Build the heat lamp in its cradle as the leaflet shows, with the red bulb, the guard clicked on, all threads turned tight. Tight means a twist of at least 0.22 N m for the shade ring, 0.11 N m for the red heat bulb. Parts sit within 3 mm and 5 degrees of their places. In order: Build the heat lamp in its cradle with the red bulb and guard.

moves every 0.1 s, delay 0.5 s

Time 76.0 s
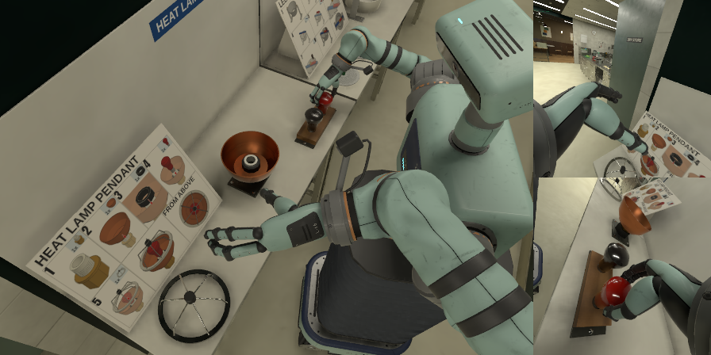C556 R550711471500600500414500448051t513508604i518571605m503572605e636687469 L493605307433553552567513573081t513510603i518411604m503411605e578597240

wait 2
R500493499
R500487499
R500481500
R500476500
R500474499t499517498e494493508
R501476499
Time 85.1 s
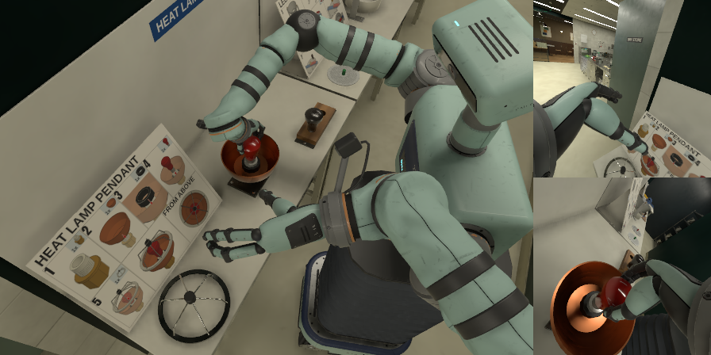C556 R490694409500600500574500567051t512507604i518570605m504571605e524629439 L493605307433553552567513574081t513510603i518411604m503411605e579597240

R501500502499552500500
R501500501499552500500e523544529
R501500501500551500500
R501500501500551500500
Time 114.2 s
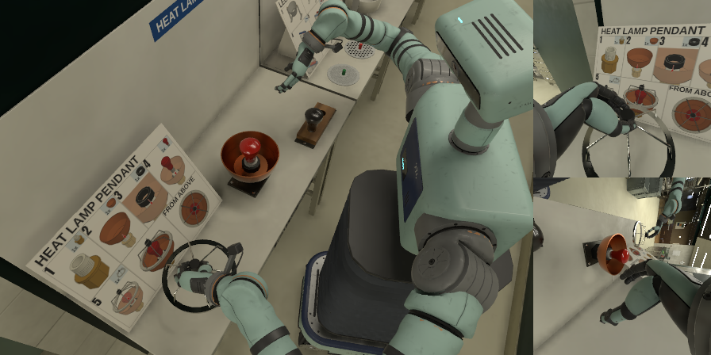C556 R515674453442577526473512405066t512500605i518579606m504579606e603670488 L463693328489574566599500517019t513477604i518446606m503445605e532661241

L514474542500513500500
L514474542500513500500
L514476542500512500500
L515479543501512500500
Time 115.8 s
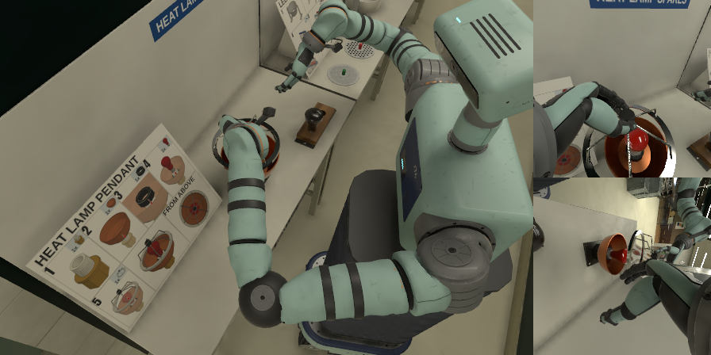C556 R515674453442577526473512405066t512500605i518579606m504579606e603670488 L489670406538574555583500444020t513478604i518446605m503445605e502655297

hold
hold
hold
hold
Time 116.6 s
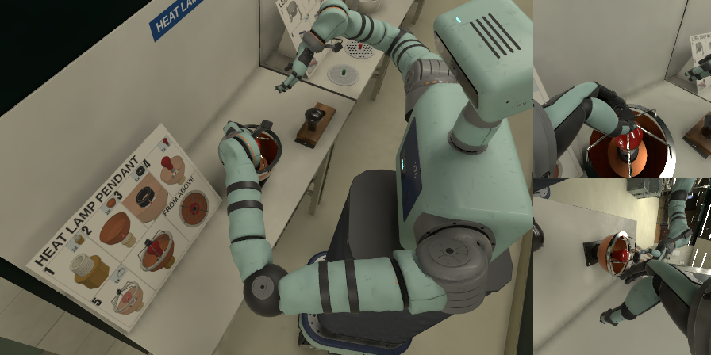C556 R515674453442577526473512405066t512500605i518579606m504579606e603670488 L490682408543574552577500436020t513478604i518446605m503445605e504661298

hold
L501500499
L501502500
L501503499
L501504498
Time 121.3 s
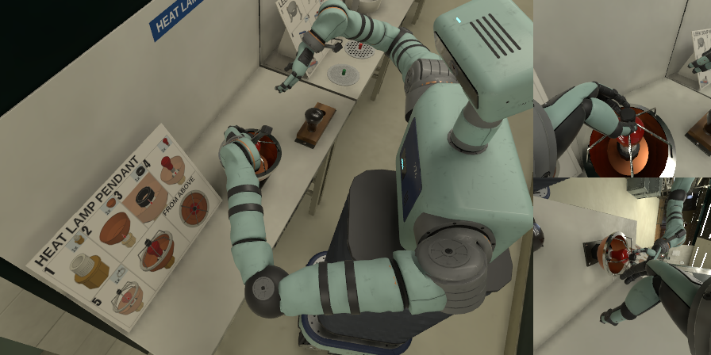C556 R514674453442577526473512405066t512500605i518579606m504579606e603670488 L489685408543574551577500436033t513483604i521439606m502437605e504662298

L474476458
L474478458
L478481463
L483484471
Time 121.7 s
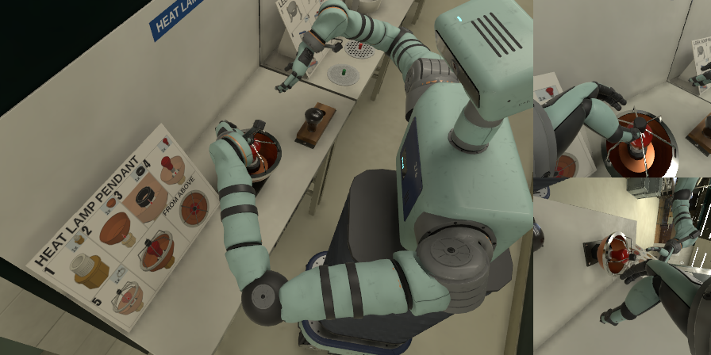C556 R515674453442577526473512405066t512500605i518579606m504579606e603670488 L483673399543574551577500436046t512491604i518431605m503432605e503655291

L491490483
hold
hold
hold
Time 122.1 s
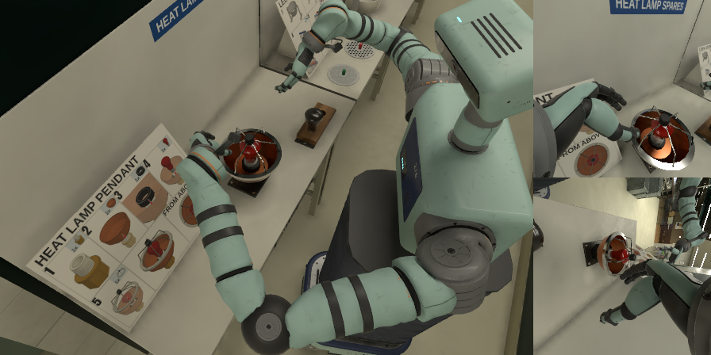C556 R514674453442577526473512405066t512500605i518579606m504579606e603670488 L472664381543574551577500436045t512490605i518432605m503432605e505650280

hold
hold
L502499499
hold
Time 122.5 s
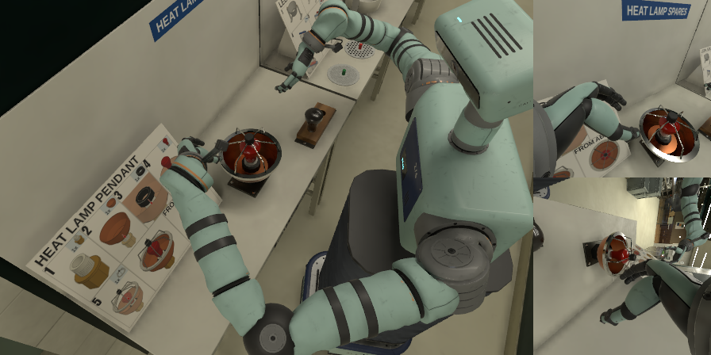C556 R515674453442577526473512405066t512500605i518579606m504579606e603670488 L469661377543574551577500436045t512490605i518432605m503432605e505648278

hold
hold
hold
hold
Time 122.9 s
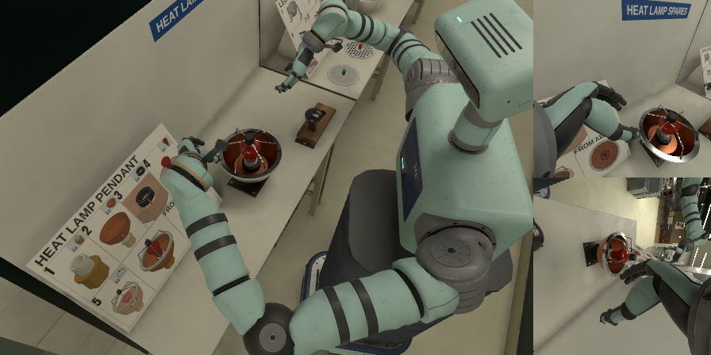C556 R515674453442577526473512405066t512500605i518579606m504579606e603670488 L469661377543574551577500436045t512490605i518432605m503432605e505648278

hold
hold
hold
hold
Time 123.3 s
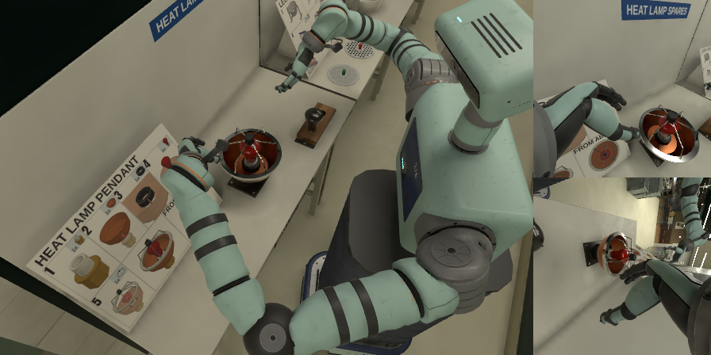C556 R515674453442577526473512405066t512500605i518579606m504579606e603670488 L470662377543574551577500436045t512490605i518432605m503432605e505648278

done
